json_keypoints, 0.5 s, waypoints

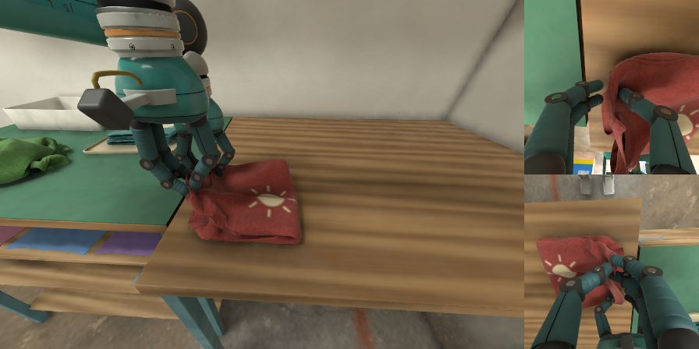R 383 131 104, 0 0 -100, -6 100 0, 0, tips 0 -6 146, 12 6 148, -12 1 145. L 498 153 43, 0 0 -100, 6 -100 0, 22, tips 0 20 145, 12 -20 146, -12 -19 146. Base. Head 6 36. Camera 196 9 255, 81 8 -58, 10 -100 0
{"right": {"points": [382.4, 130.9, 223.7, 383.1, 120.6, 103.7, 381.9, 140.6, 103.6], "thumb": [0.0, -5.8, 145.8], "index": [11.5, 6.2, 147.5], "middle": [-11.5, 1.0, 145.2]}, "left": {"points": [498.1, 153.3, 162.7, 499.1, 132.1, 42.7, 496.6, 174.2, 42.7], "thumb": [0.0, 19.8, 145.0], "index": [11.5, -19.7, 146.1], "middle": [-11.5, -19.4, 146.2]}, "base": [0.0, 0.0, 0.000], "head": [0.099, 0.621]}

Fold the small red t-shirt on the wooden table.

{"right": {"points": [382.4, 130.9, 223.7, 383.1, 120.6, 103.7, 381.9, 140.6, 103.7], "thumb": [0.0, 22.2, 127.6], "index": [11.5, -17.7, 134.1], "middle": [-11.5, -16.2, 135.5]}, "left": {"points": [497.4, 147.8, 161.4, 498.0, 133.5, 41.4, 496.3, 161.8, 41.4], "thumb": [0.0, 12.3, 145.0], "index": [11.5, -12.4, 146.1], "middle": [-11.5, -12.1, 146.2]}, "base": [0.0, -0.1, 0.000]}
